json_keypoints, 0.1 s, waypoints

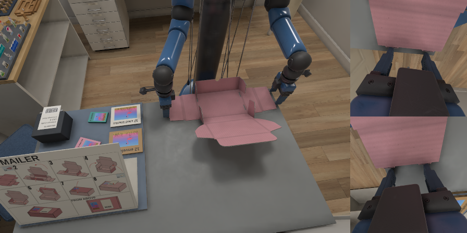R 363 -339 18, 0 -5 -100, 100 6 0, 68. L 368 211 16, 0 4 -100, -100 8 0, 67. Base. Camera 848 -332 761, -50 4 -86, 13 99 -2
{"right": {"points": [362.9, -333.4, 137.9, 319.3, -341.6, 18.1, 407.0, -336.3, 18.1]}, "left": {"points": [367.3, 206.3, 136.3, 324.2, 215.1, 16.4, 411.4, 207.7, 16.4]}, "base": [0.0, 0.0, 0.000]}

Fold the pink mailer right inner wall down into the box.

{"right": {"points": [362.2, -330.9, 136.4, 318.3, -337.4, 16.6, 406.0, -330.8, 16.4]}, "left": {"points": [368.5, 203.9, 136.1, 325.1, 211.5, 16.2, 412.2, 202.6, 16.1]}, "base": [-0.2, 0.3, 0.000]}
